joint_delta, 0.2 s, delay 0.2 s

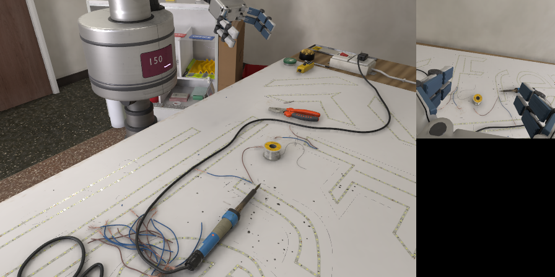R joints -12 29 140 -153 56 -7, 551 14 318, 89 -19 -42, -20 -98 3, 120. Torso joints 217. Camera 1053 -728 585, -56 62 -56, 74 67 -1

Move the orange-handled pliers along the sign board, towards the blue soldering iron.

R419526452464433501500
